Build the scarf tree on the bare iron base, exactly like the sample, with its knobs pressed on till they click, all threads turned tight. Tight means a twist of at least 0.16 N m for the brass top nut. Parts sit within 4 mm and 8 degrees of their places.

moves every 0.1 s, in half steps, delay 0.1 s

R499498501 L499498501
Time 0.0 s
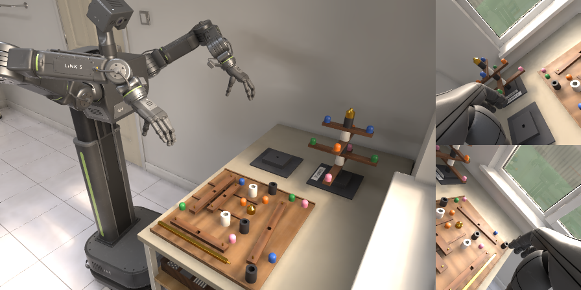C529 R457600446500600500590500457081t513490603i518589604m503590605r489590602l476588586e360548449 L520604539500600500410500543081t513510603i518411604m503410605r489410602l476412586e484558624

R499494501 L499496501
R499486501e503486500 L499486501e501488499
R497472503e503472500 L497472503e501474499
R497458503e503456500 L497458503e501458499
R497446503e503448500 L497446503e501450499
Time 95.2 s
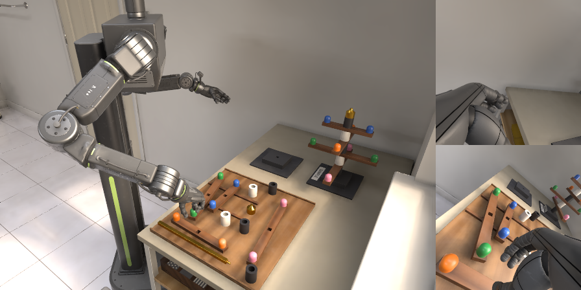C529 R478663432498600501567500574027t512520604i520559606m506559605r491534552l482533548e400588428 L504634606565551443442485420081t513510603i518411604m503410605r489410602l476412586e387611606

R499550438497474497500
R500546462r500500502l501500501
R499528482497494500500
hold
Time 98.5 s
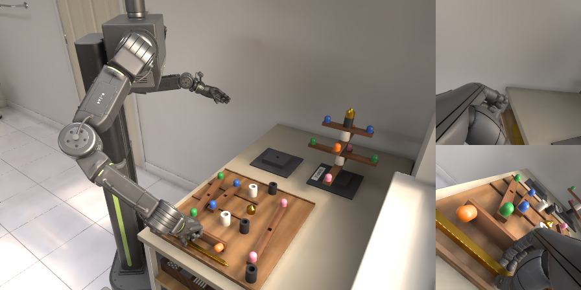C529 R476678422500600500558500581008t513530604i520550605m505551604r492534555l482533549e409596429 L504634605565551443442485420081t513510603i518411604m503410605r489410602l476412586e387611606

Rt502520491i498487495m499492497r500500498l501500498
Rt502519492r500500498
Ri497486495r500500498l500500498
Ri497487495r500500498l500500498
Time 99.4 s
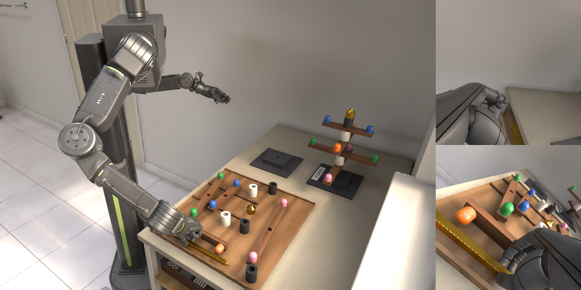C529 R476678422500600500558500581007t513531604i520550605m504551604r492533549l482533544e409596429 L504634605565551443442485420081t513510603i518411604m503410605r489410602l476412586e387611606

Rl501499503
hold
hold
Rl502499502
hold
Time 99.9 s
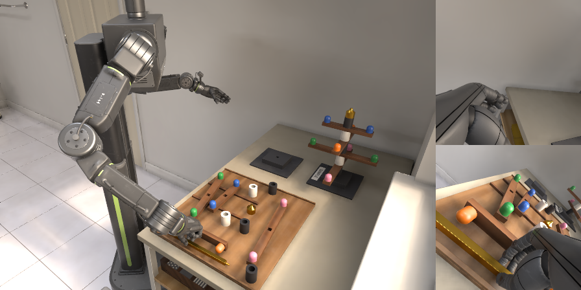C529 R476678422500600500558500581007t513531604i520550605m504551604r492534548l483532547e409596429 L504634605565551443442485420081t513510603i518411604m503410605r489410602l476412586e387611606

Rl502499502
hold
hold
hold
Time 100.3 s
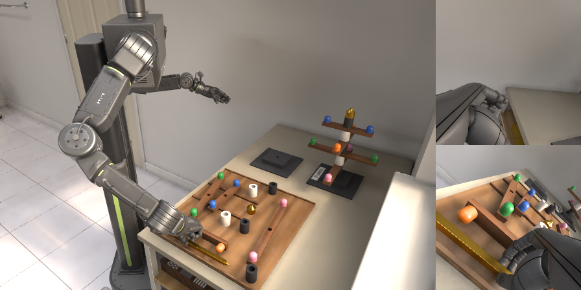C529 R476678422500600500558500581007t513531604i520550605m504551604r492534548l484531549e409596429 L504634605565551443442485420081t513510603i518411604m503410605r489410602l476412586e387611606

hold
hold
hold
hold
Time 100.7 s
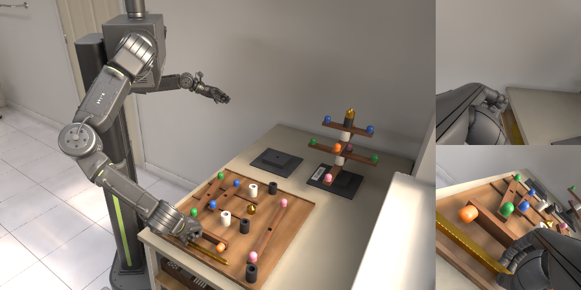C529 R476678422500600500558500581007t513531604i520550605m504551604r492534548l484531549e409596429 L504634605565551443442485420081t513510603i518411604m503410605r489410602l476412586e387611606

hold
hold
hold
hold
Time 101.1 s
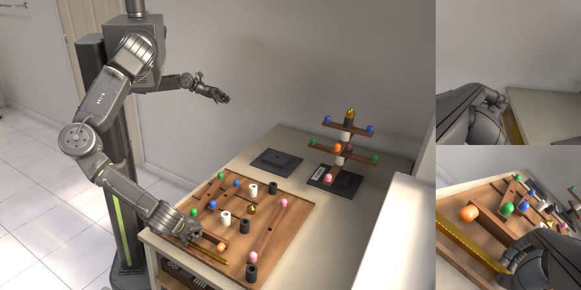C529 R476678422500600500558500581007t513531604i520550605m504551604r492534548l484531549e409596429 L504634605565551443442485420081t513510603i518411604m503410605r489410602l476412586e387611606

R500472503
R504444507
R520420527
R539414553
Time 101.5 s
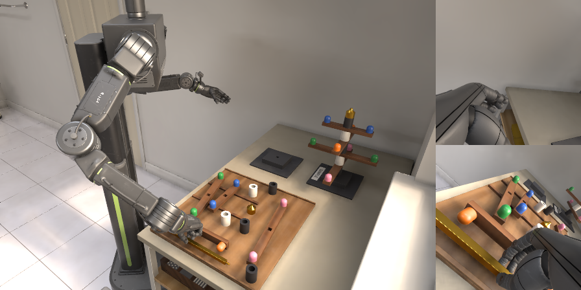C529 R476673422500600500558500581007t513531604i520550605m504551604r492534548l484531549e406592427 L504634605565551443442485420081t513510603i518411604m503410605r489410602l476412586e387611606

R559416577e503470477
R570424591e518478475
R574436598499500496500e529488478
R573442601496500493500
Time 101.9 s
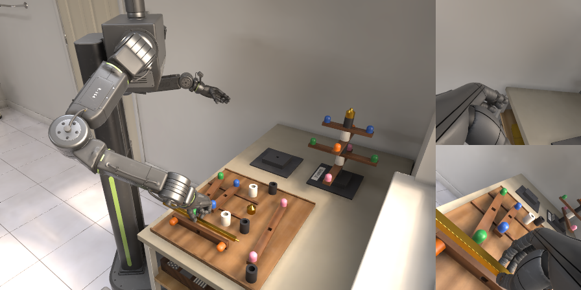C529 R486660434499600499558501581007t513531604i520550605m504551604r492534548l484531549e408588423 L504634605565551443442485420081t513510603i518411604m503410605r489410602l476412586e387611606

R575446603489500486500
R575450605484500480500
R575452608479498475500
R575454608475498471500e548552518
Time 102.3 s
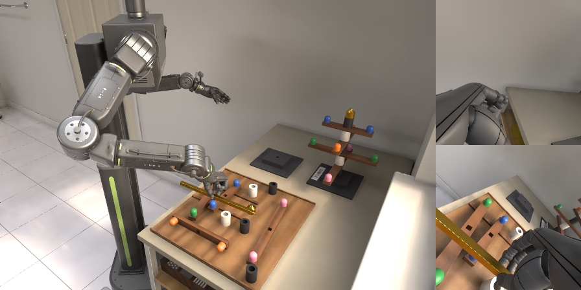C529 R497652449505600493558502581007t513531604i520550605m504551604r492534548l484531549e413589422 L504634605565551443442485420081t513510603i518411604m503410605r489410602l476412586e387611606

R576454607474498467500e550570535
R576456607473498465500e555586553
R576458607471498464500e562590565
R573462607471496464500e566590578
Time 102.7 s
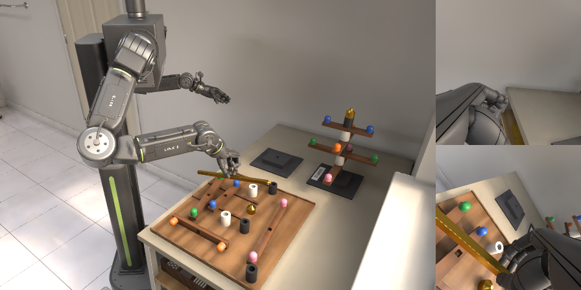C529 R512644469524594477558505581007t513531604i520550605m504551604r492534548l484531549e425603429 L504634605565551443442485420081t513510603i518411604m503410605r489410602l476412586e387611606

R572466605470496465500e568584587
R571468604470496465500
R569472602469496464500
R569476602469494464500
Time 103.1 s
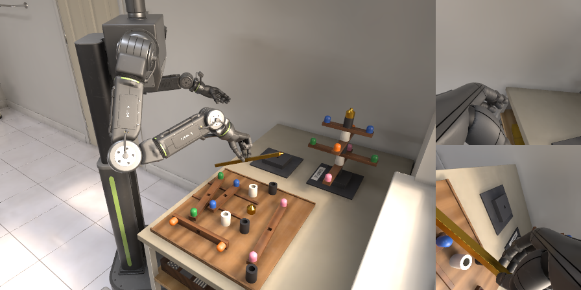C529 R524639484541584463558508581007t513531604i520550605m504551604r492534548l484531549e434614440 L504634606565551443442485420081t513510603i518411604m503410605r489410602l476412586e387611606

R569480602470494465500
R571482604470494465500
R573486604470492465500
R573490607470492465500
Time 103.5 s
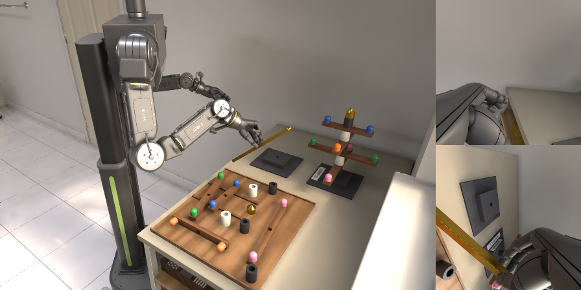C529 R538635502559563449558511581007t513531604i521550605m504551604r492534548l484531549e447623461 L505634606565551443442485420081t513510603i518411604m503410605r489410602l476412586e387611606

R575494608470492465500e568506587
R576498610471492467500e587492569
R578504608471492469500e596480561
R579508607473492471500e590476572
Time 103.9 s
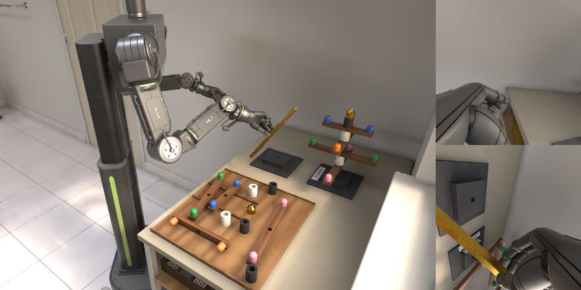C529 R552633521571541442557514581007t513531603i521550605m504551604r492534548l484531549e461623475 L505634606565551443442484420081t513510603i518411604m503410605r489410602l476412586e387611606

R578512606475492474500
R575516603478492477500
R560524587486494485500
R545530562493496493500e546470561
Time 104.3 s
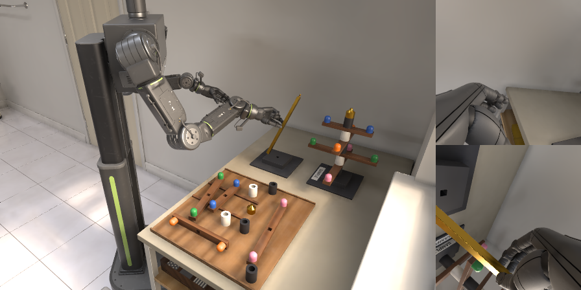C529 R566635538578520440557517580007t513531603i521550605m504551604r492534548l484531549e473618490 L505634606565551443442484420081t513510603i518411604m503410605r489410602l476412586e387611606

R523524533e530478532
R510514510
hold
R497502497500498500500
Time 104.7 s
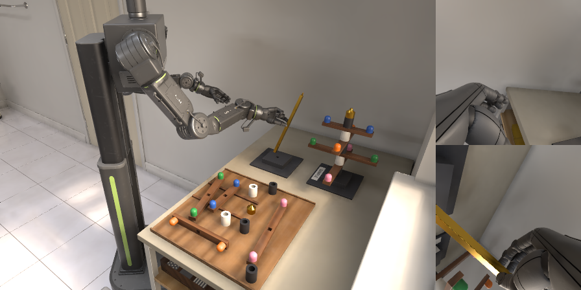C529 R571638545579518441557517581007t513531603i521550605m504551604r492534548l484531549e477616495 L505634606565551443442484420081t513510603i518411604m503410605r489410602l476412586e387611606

hold
hold
hold
hold
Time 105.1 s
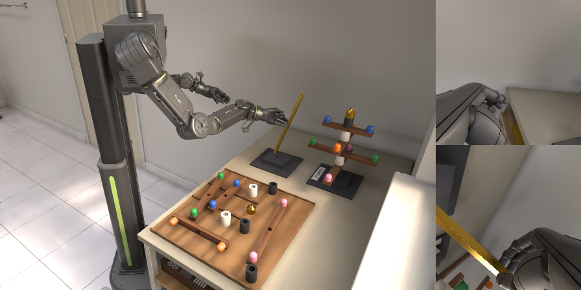C529 R571638545579518442556517581007t513531603i521550605m504551604r492534548l484531549e477615494 L505634606565551443442484420081t513510603i518411604m503410605r489410602l476412586e387611606

hold
R497496494
hold
R496496496
hold
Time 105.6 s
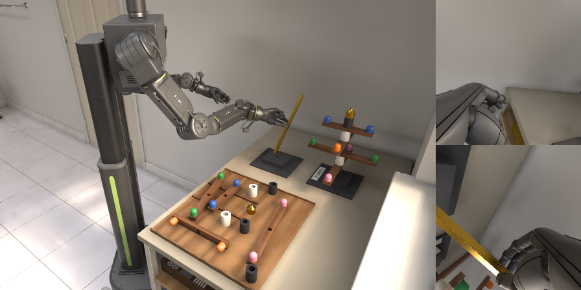C529 R571638544579518442556517581007t513531603i521550605m504551604r492534548l484531549e477616494 L505634606565551443442484420081t513510603i518411604m503410605r489410602l476412586e387611606

hold
R497498497
hold
R497500497500500497500
R497504497499496493500
R494508497499494490500
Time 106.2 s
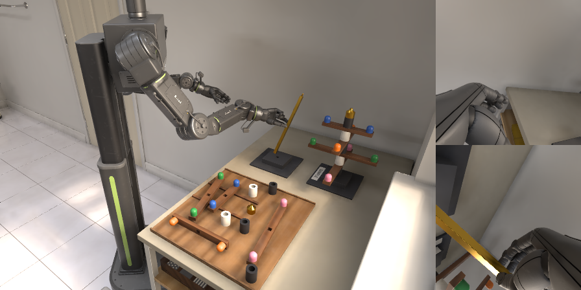C529 R571638544579517442556517581007t513531603i521550605m504551604r492534548l484531549e477616494 L505634606565551443442484420081t513510603i518411604m503410605r489410602l476412586e387611606

R494510497497492489500
R494510497499494490500
hold
hold
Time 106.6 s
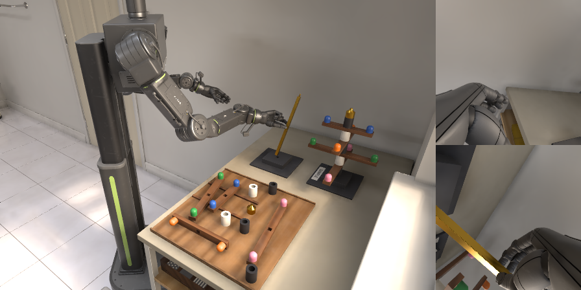C529 R570640544582512445554514583007t513531603i521550605m504551604r492534548l484531549e476616492 L505634606565551443442484420081t513510603i518411604m503410605r489410602l476412586e387611606

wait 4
R497496497
hold
hold
R499496499
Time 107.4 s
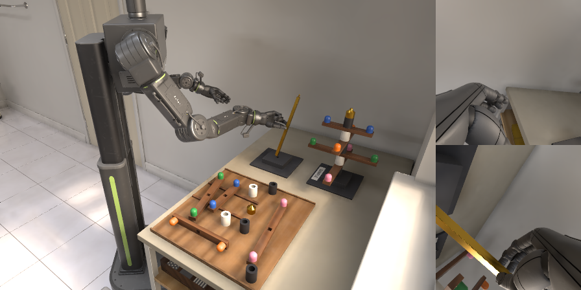C529 R570640544583511445554514583007t513531603i521550605m504551604r492534548l484531549e476616492 L505634606565551443442484420081t513510603i518411604m503410605r489410602l476412586e387611606

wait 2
R499498499500498500500
R499504499501494499500
R499508499
R500510497501494499500
R503506497
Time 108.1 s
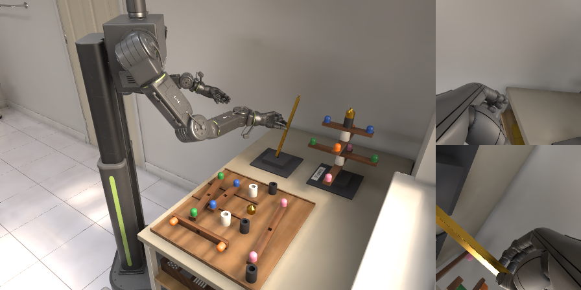C529 R570642545584511447551513585007t513531603i521550605m504551604r492534548l484531549e476616491 L505634606565551443442484420081t513510603i518411604m503410605r489410602l476412586e387611606

R506504497
R508500500
R508500500
R506498500
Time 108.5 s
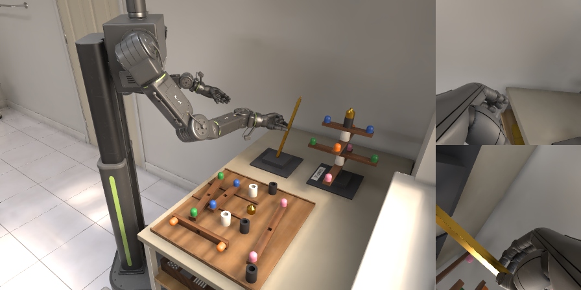C529 R572643545585511448550513585007t513531603i521550605m504551604r492534548l484531549e477616491 L505634606565551443442484420081t513510603i518411604m503410605r489410602l476412586e387611606

R499498499502500496500
R490498498502500490500
R485500495502500487500
R482500495502500487500
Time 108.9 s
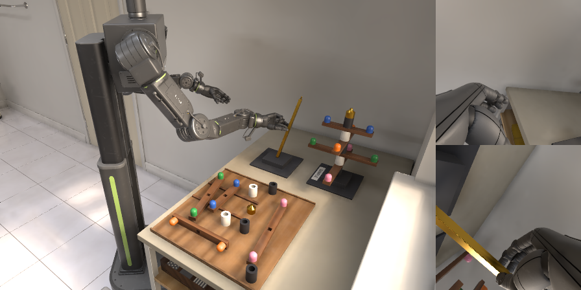C529 R571643545585508448551511585007t513531603i521550605m504551604r492534548l484531549e477616492 L505634606565551443442484420081t513510603i518411604m503410605r489410602l476412586e387611606

R482500495502500487500
R483500497503500489500
R485502495503502489500
R485500495503500489500
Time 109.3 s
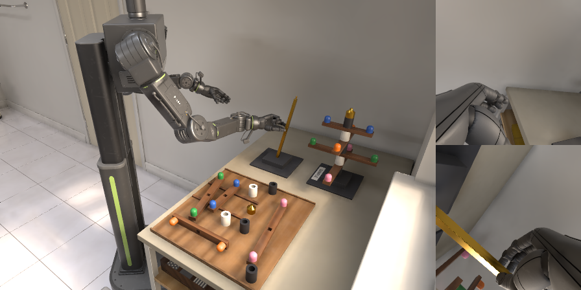C529 R569643544585504448552506585007t513531603i521550605m504551604r492534548l484531549e475617491 L505634606565551443442484420081t513510603i518411604m503410605r489410602l476412586e387611606

R485500495500500489500
R485502495500500489500
R485502495502500490500
R483502497502500490500
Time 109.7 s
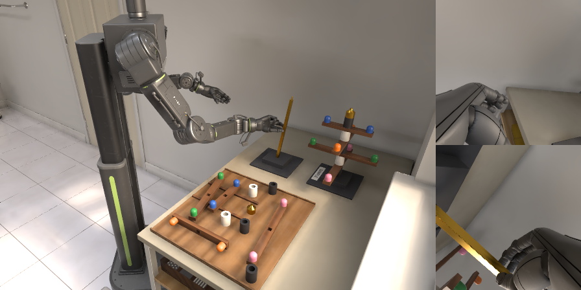C529 R567644544585499448552503585007t513531603i521550605m504551604r492534548l484531549e474617490 L505634606565551443442484420081t513510603i518411604m503410605r489410602l476412586e387611606

R483502497502500490500
R485502495502500490500
R485504495502500490500
R489506497
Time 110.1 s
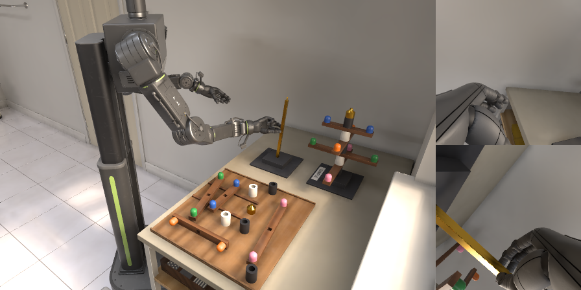C529 R564644543585494448552498586007t513531603i521550605m504551604r492534548l484531549e473618490 L505634606565551443442484420081t513510603i518411604m503410605r489410602l476412586e387611606

R492508497
R493510498
R496510498
R496512498
